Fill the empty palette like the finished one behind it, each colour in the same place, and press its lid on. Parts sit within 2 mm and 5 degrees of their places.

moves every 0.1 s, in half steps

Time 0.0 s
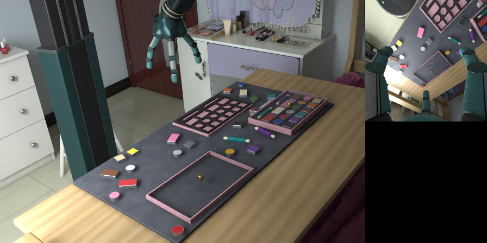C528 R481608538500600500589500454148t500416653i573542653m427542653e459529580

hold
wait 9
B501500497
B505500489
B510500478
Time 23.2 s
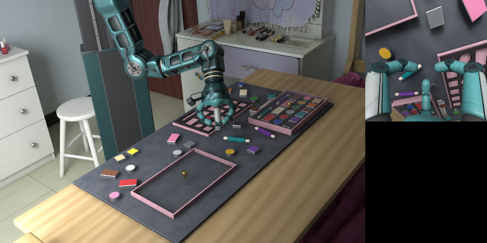C528 R510667550500600500499500600039t500473637i524514637m476514637e449622590

R531504401499496498500
R528508408499496498500
R524514423
R518518443
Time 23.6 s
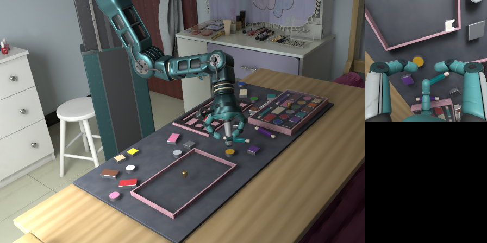C528 R516670528500600501496499600039t500472637i524514637m476514637e458617580

R511518466
R506516484
R501508494
R499502498500498500500
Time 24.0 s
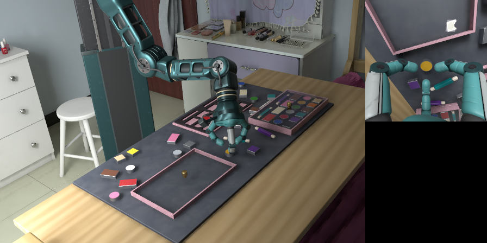C528 R517672525500600500496500600039t500472637i524514637m476514637e460616577

hold
hold
hold
R500514500
R500528500t500504500i498499500m503498500
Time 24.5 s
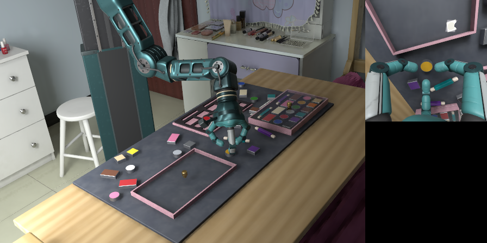C528 R517674525500600500495500600039t500472637i524514637m476514637e460616577

R500526500t500506500i496497500m505497500
R500518500
R500510500t500504500i496497500m505497500
Ri496497500m505497500
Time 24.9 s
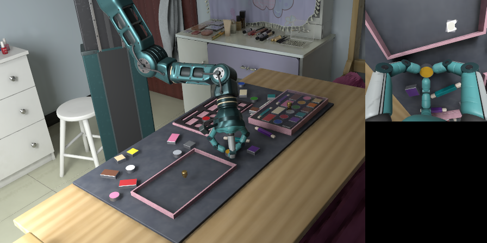C528 R517678525500600500496500600028t500479637i520511637m481511637e461616577

Rt500503500i498499500
Rt500500499i497498498m502499498
Rt500502497i494497496m505497496
Rt500501498i496497497m504498497
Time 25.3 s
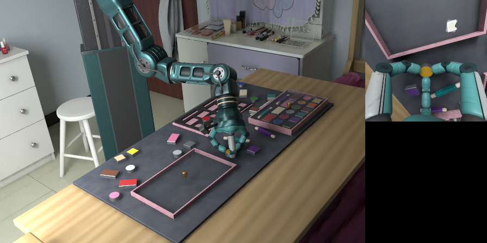C528 R517678525500600500496500600024t500479636i518510636m483510636e461616577

hold
Rm503498498
R498496501t500503498i496497497
R498488501i495497497m504497497
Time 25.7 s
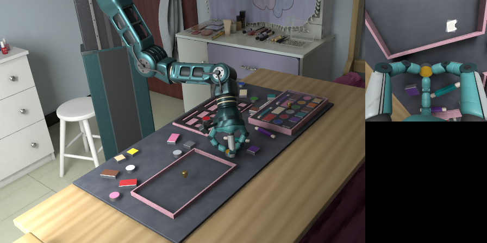C528 R517677525500600500496500600024t500479636i518510636m483510636e460616577

R500478500
R500474500i495496497
R500478500t500504498i495496497m504497497
R500484500i495496497m504497497
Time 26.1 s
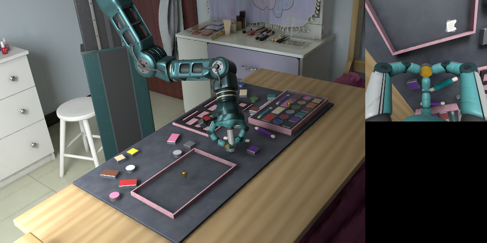C528 R517672525500600500496500600024t500479636i518510636m483510636e460616577

Ri495496497m504497497
Ri495496497m505496497
Ri495495496m505496497
Ri494495496m505496497
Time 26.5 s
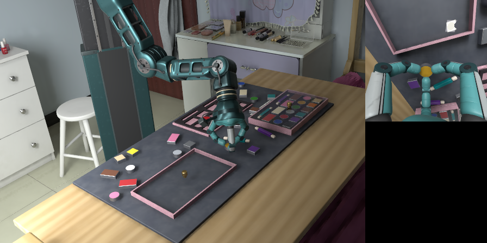C528 R517672525500600500495500600024t500479636i518510636m483510636e460616577

R501498502t500504497i494495496m505496496
R501492516i494495496m505496496
R502484537i494495496m505496496
R504484564i494495496m505496497
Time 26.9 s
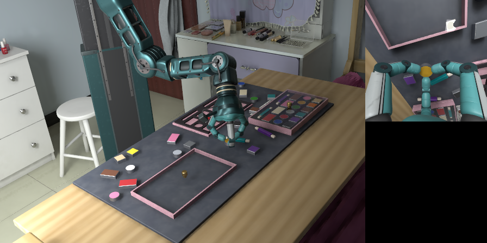C528 R518670531500600500496500600024t500479636i518510636m483510636e459617579

R506488589i494495496m505496497
R506492608i494494496m505496497
R507494617i495494496m505495497
R508496619i495494496m505495497
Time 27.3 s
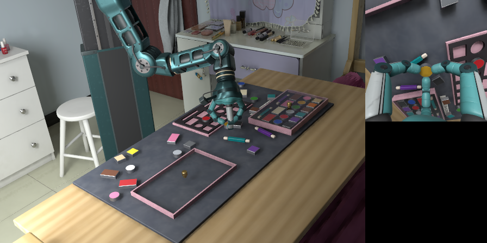C528 R519668555500600499496501600024t500479636i518510636m484510636e456620588

R506500620i495494496m505495496
R506502620i495494496m505495496
R508504619i495494496m505495496
R509508616i495494496m504495496
